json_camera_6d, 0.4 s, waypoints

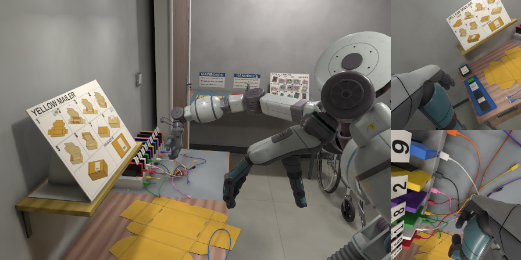R -142 126 1629, -25 48 -84, 23 87 43, 6, tips 24 39 133, 26 78 135, 9 54 93. L 146 140 626, -2 94 35, 100 4 -6, 119, tips 21 14 152, 30 -130 154, 6 -130 154. Base. Camera 825, 2 -94 -35
{"right": {"position": [-0.142, 0.126, 1.629], "rotation": [-0.940, 0.086, 0.330, 0.231, 0.872, 0.431], "gripper": 0.006, "thumb": [0.024, 0.039, 0.133], "index": [0.026, 0.078, 0.135], "middle": [0.009, 0.054, 0.093]}, "left": {"position": [0.146, 0.140, 0.626], "rotation": [0.076, -0.345, 0.936, 0.997, 0.044, -0.065], "gripper": 0.119, "thumb": [0.021, 0.014, 0.152], "index": [0.030, -0.130, 0.154], "middle": [0.006, -0.130, 0.154]}, "base": [0.000, 0.000, 0.000]}

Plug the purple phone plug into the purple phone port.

{"right": {"position": [-0.075, 0.140, 1.609], "rotation": [-0.989, 0.148, 0.010, 0.114, 0.709, 0.696], "gripper": 0.006, "thumb": [0.024, 0.039, 0.133], "index": [0.027, 0.078, 0.135], "middle": [0.009, 0.053, 0.092]}, "left": {"position": [0.146, 0.141, 0.626], "rotation": [0.076, -0.343, 0.936, 0.997, 0.044, -0.065], "gripper": 0.119, "thumb": [0.021, 0.014, 0.152], "index": [0.030, -0.130, 0.154], "middle": [0.006, -0.130, 0.154]}, "base": [0.000, 0.000, 0.000]}
